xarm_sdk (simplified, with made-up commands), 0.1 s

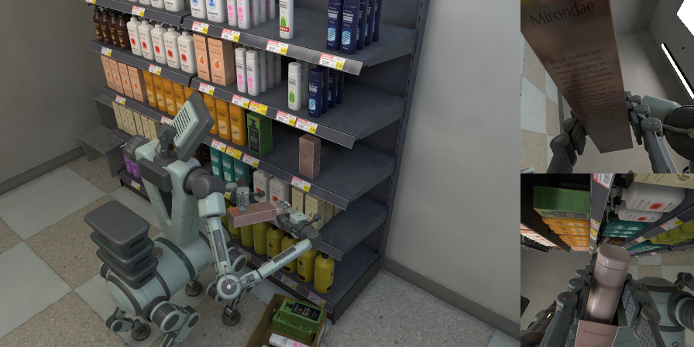R 316 -346 726, 34 93 -14, -19 -8 -98, 37. L 178 -270 747, -72 -67 18, 17 8 98, 43. Camera -718 -1210 1856, 60 56 -58, 66 -75 -4
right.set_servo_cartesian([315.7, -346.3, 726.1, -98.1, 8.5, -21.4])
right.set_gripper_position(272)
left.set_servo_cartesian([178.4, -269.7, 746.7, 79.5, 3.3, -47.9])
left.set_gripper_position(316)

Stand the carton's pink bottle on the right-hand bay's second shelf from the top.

right.set_servo_cartesian([323.3, -348.1, 733.6, -98.8, 4.8, -20.4])
right.set_gripper_position(200)
left.set_servo_cartesian([175.6, -269.5, 744.7, 80.4, -0.9, -46.6])
left.set_gripper_position(250)
